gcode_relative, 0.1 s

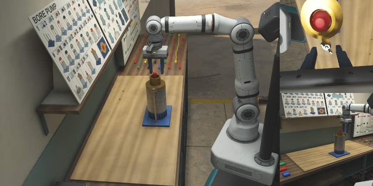R 446 179 228, 0 0 -100, 95 30 0, 42. Base. Camera -178 1280 871, 48 -71 -51, -86 -51 -9

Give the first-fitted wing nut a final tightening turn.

G91 G1 X0.0 Y0.0 Z7.4 A0.0 B0.0 C6.1 S42.4
